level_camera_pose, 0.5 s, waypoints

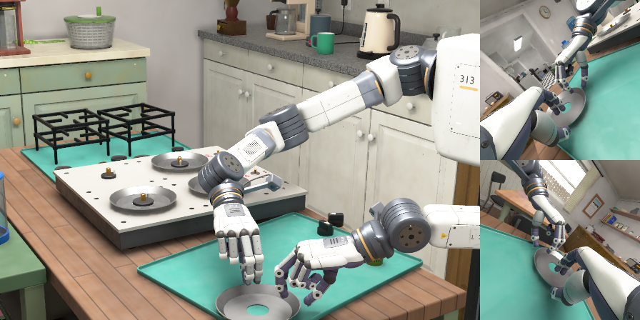R 25 589 1182, 11 92 -37, 20 -39 -90, 30, tips 15 24 125, 23 69 125, 7 69 125, -10 40 66, -21 39 60. L 107 589 1117, -39 92 3, 92 39 0, 30, tips 15 -24 124, 24 -69 125, 6 -69 125, -10 -40 66, -21 -40 60. Base. Camera 628, 0 30 95, 100 -1 0
R506647546511592463520461410030t500500500i500500500m500500500r500500500l500500500 L527647529461592503592539500030t500500500i500500500m500500500r500500500l500500500 B500500500

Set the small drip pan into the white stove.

R506649546511592463520462410018t500507499i500495500m500495500r500500499l500500499 L527649529461592503592539500022t500496500i500504500m500504500l501500500
